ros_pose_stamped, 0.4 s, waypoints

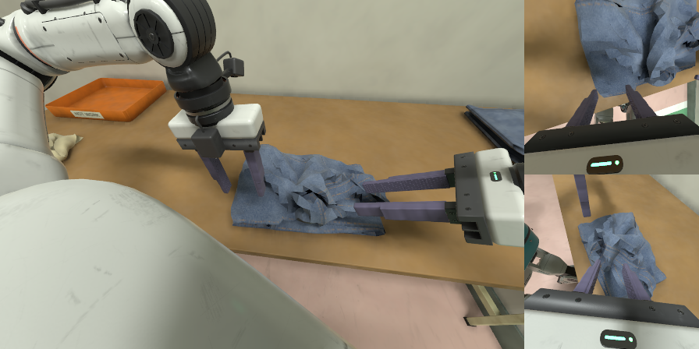R 406 -10 907, 0 72 -69, 100 0 0, 52. L 294 205 899, 9 -15 -98, 36 -92 18, 66. Base. Head 35 48. Camera 134 45 1184, 55 38 -74, 57 -82 0
right_pose: {position: {x: 0.4058, y: -0.0099, z: 0.9070}, orientation: {x: -0.651, y: -0.649, z: -0.278, w: 0.279}}
right_gripper: {position: 0.0517}
left_pose: {position: {x: 0.2937, y: 0.2048, z: 0.8994}, orientation: {x: 0.978, y: 0.186, z: 0.031, w: 0.084}}
left_gripper: {position: 0.0663}
base: {forward: 0.0000, left: 0.0000, turn_left: 0.000}
head: {pan: 0.611, tilt: 0.837}

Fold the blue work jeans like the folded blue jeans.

right_pose: {position: {x: 0.4039, y: -0.0077, z: 0.8995}, orientation: {x: -0.642, y: -0.640, z: -0.297, w: 0.300}}
left_pose: {position: {x: 0.2842, y: 0.2164, z: 0.8699}, orientation: {x: 0.968, y: 0.239, z: 0.017, w: 0.070}}
left_gripper: {position: 0.0634}
